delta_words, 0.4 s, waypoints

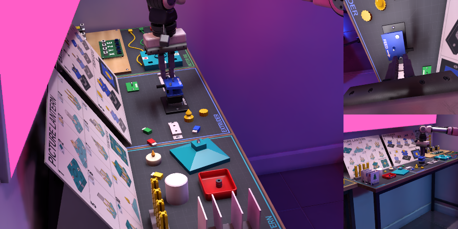R -57 674 1467, 0 100 0, -97 0 -25, 13. Camera 763, -3 48 88, 100 7 0

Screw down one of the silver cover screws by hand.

R down 1 ccw 57
